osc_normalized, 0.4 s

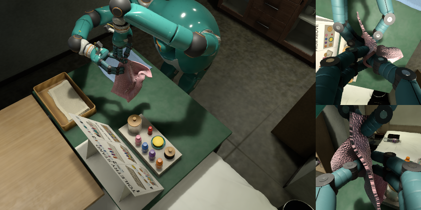R 525 104 304, -36 92 -17, 93 37 0, 7, tips 0 -13 145, 12 12 147, -12 11 147. L 518 115 364, 0 -1 -100, -98 -21 0, 0, tips 0 5 146, 12 -6 147, -12 -6 147. Base. Camera 942 719 1057, -43 -40 -81, -73 68 5

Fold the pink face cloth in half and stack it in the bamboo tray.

[0.000, 0.000, 0.000, 0.000, 0.000, 0.000, 1.00, 0.000, 0.036, 0.000, 0.000, -0.035, 0.001, 0.000, -0.035, 0.001, 0.000, 0.000, 0.000, 0.000, 0.000, 0.000, 1.00, 0.000, 0.000, 0.000, 0.000, 0.000, 0.000, 0.000, 0.000, 0.000, 0.000, 0.000, 0.000]
